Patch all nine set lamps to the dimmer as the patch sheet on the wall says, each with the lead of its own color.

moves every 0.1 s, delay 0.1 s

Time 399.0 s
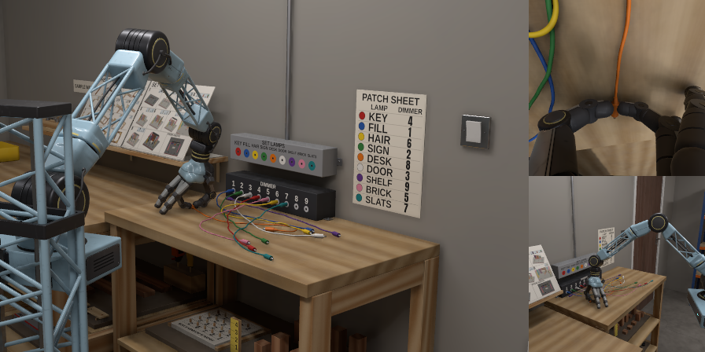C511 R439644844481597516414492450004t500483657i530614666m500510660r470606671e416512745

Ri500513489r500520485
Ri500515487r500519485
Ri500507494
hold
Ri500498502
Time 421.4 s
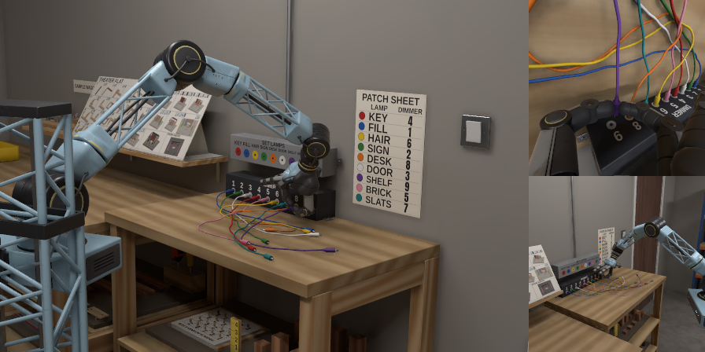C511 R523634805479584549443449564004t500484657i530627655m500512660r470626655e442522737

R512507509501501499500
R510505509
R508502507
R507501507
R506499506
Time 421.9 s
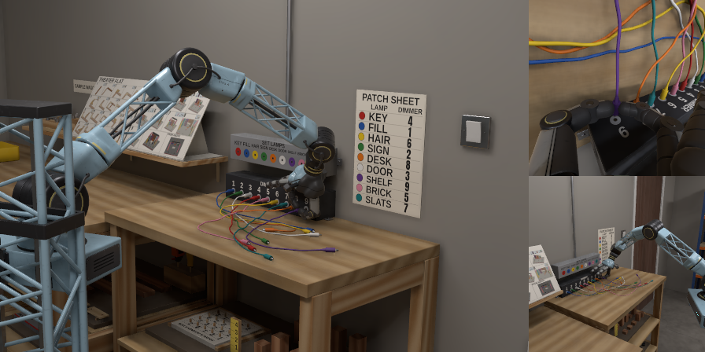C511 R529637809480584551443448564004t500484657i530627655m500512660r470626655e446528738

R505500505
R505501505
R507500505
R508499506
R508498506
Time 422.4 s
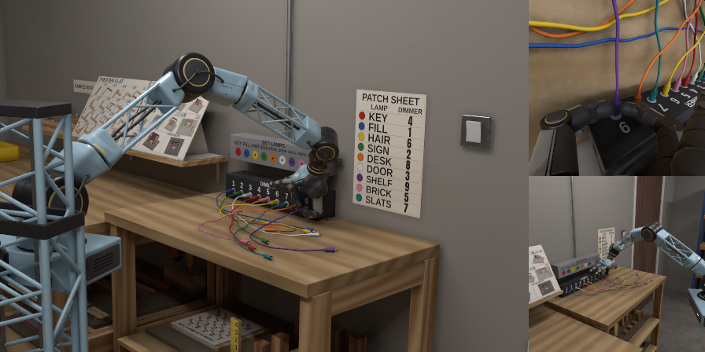C511 R532637812480584551443448564004t500485657i530627655m500512660r470626655e448531739

R506498504
hold
R505498503
R504498502
R503498501
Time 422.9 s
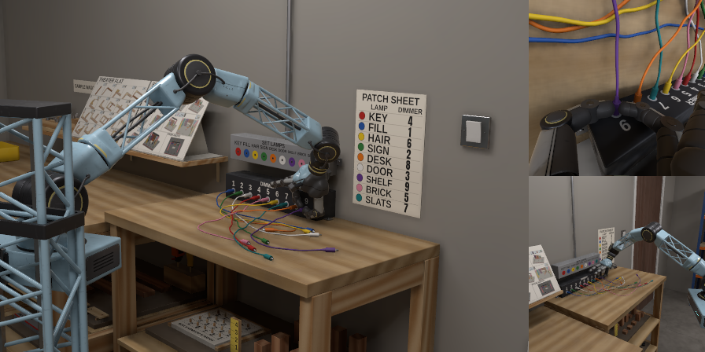C511 R532637812480584551443448564004t500485657i530627655m500512660r470626655e448531739

Re498501503
R503498501
hold
hold
Rt500512493m500480488
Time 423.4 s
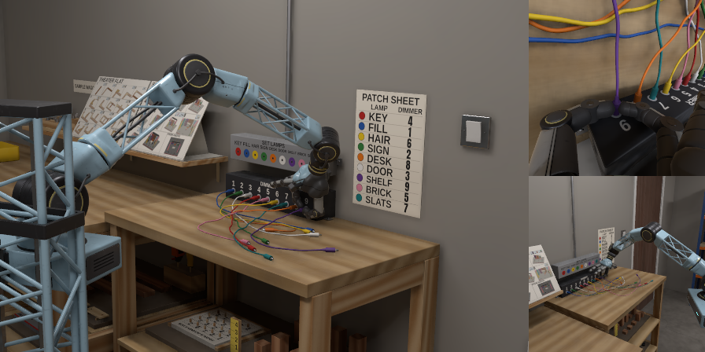C511 R532637812480584551443448564004t500485657i530627655m500512660r470626655e448531740

R502499501t500499500m500499500
Rm500500501
Rm500501500
Rt500499500
R499500501t500498500m500501499
Rt500494500m500505499
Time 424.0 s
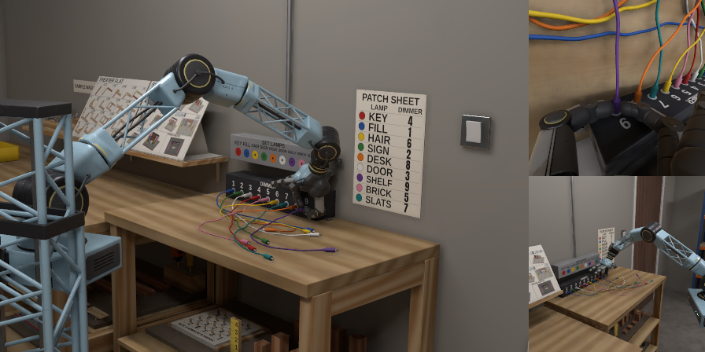C511 R532637812481584551443448564007t500483657i530627655m500514661r470626655e448531740

Rt500490500i500499501m500510499r500499501
R500500500m500508500
Rt500497500i500498501m500504500
Ri500499501
R501500499t500502501
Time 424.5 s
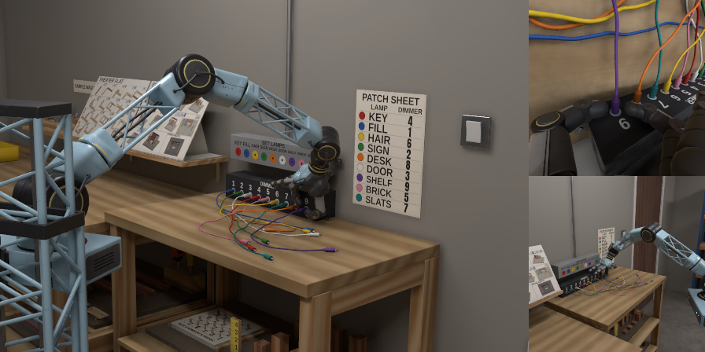C511 R532637812481584551443448564024t500475657i530625657m500522660r470625656e448531740

R500494494
R500484485500501499500
R495480475499507498500
R488484466497516497500
R482490461495521497500e457457489
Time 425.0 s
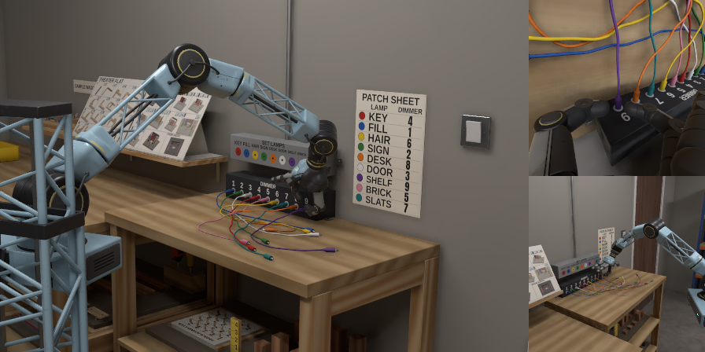C511 R530631802489585551450451571023t500476658i530625657m500522660r470625656e440519735

R479492455493525496500e450458490
R477493451492529496500e446459489
R475493450492530497500e447464490
R477494453491529498500e454469486
R479495456491527498500e462474482
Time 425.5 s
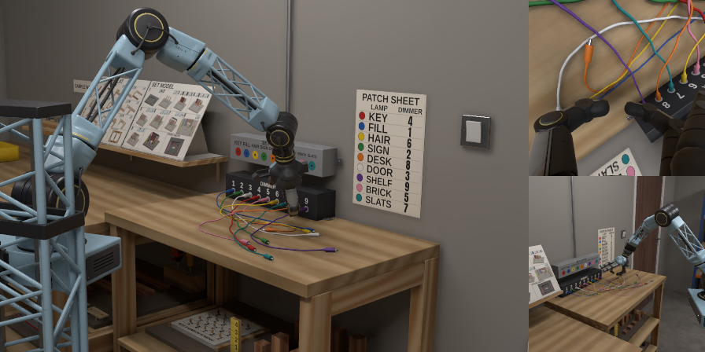C511 R518627777517591539492462592022t500476658i530625657m500522660r470625656e414498728

R481494458492525499500e467479485
R482494461492524500500e471484489
R483496464492523501500e474488491
R483496464492522501500e476491493
R484495463492522501500e477493496
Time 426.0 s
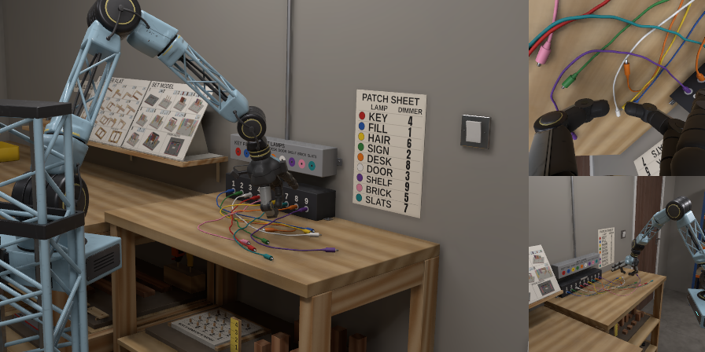C511 R507625755529594517533474591022t500476658i530625657m500522660r470625656e400489720

R484495463493523502500e478495499
R483495462493524503500e477499506
R482495460492525504500
R482498459492525504500
R482506458493526504500
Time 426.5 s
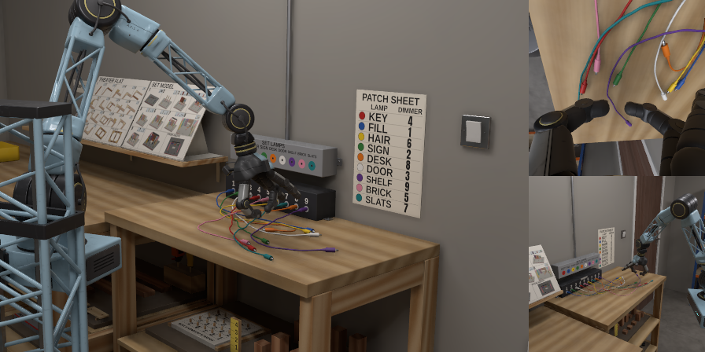C511 R497623733525597494571486569022t500476658i530625657m500522660r470625656e388488722

R485514464494522504500
R492523480496513503500
R498522492
R500512498
hold
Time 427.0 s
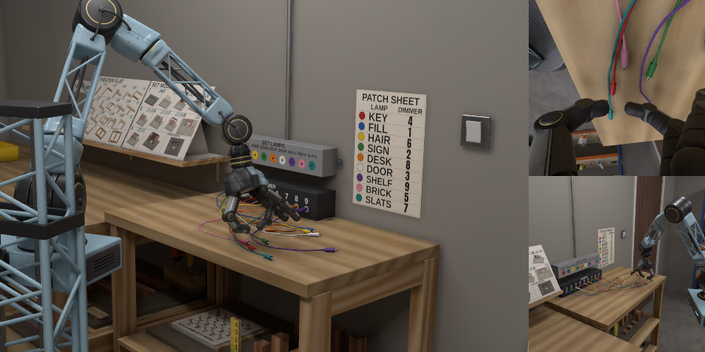C511 R492632723518597484584493553022t500476658i530625657m500522660r470625656e389493730

hold
hold
hold
R498508501499503502500e503509514
R497517502498505503500e507515522
R498521503498504503500
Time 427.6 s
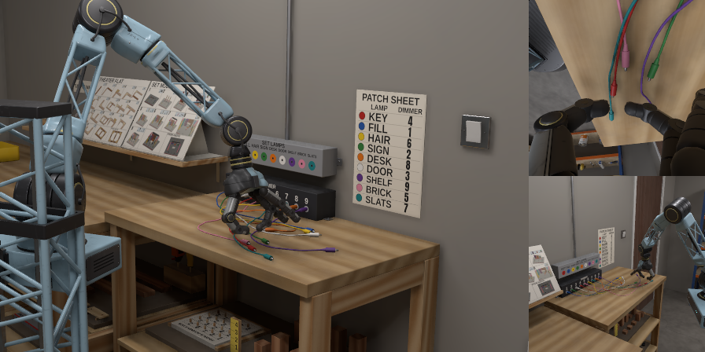C511 R492634723516597483586495551022t500476658i530625657m500522660r470625656e391496735

R498519500499502502500
R499515499
R500512501
R500506500
hold
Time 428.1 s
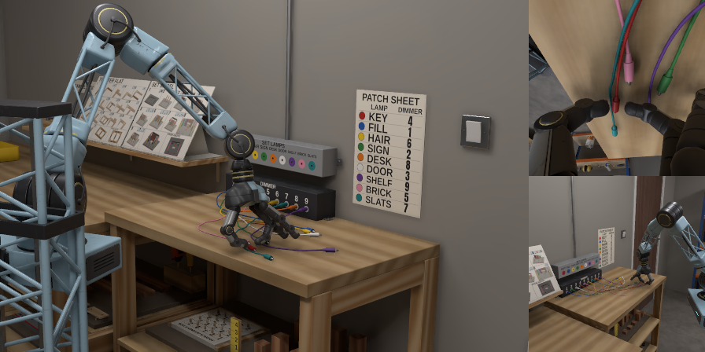C511 R491643724513597481588498548022t500476658i530625657m500522660r470625656e395500739

hold
R500500500
Rt500501500m500498500
Rt500504500m500495500
hold
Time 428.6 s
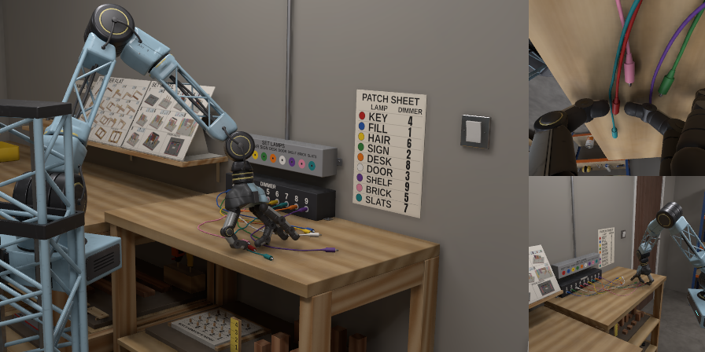C511 R491643724513597481587497548020t500477658i530625657m500520660r470625656e395500739

Rt500504500m500495500
Rt500504500m500495500
Rm500495500
Rt500504500m500495500
Rt500504499m500495500
